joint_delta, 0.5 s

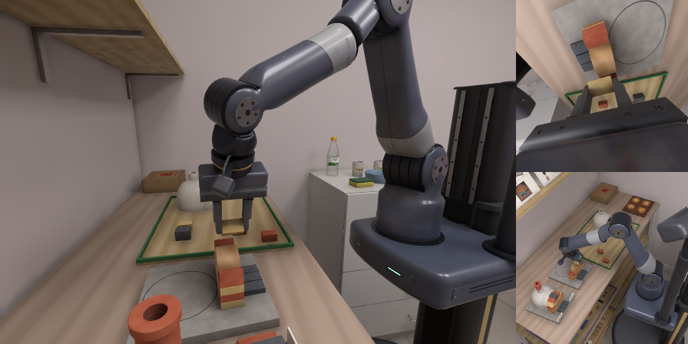R joints -12 35 82 -17 68 -68, 519 34 136, -1 -29 -96, 100 -5 1, 39. Torso joints 516. Base. Camera 592 465 335, -27 -94 -22, -96 28 -1

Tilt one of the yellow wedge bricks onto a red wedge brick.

R405582425430565607495 B500500500
